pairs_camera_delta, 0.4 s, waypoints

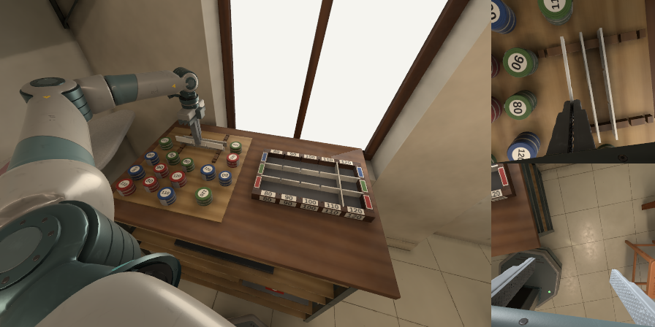R 518 166 253, 0 72 69, 82 39 -41, 128. L -205 -98 830, 0 72 69, 28 -66 69, 3. Base. Head 35 43. Camera 579, 0 -72 -69

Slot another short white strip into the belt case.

R: position x=+1 y=+0 z=+1 rotation rx=+0.1 ry=+0.0 rz=+0.0 | L: position x=+102 y=+16 z=-37 rotation rx=+0.0 ry=+13.0 rz=+12.6 grip=-3 | base forward=+0 left=+0 turn_left=+0.0
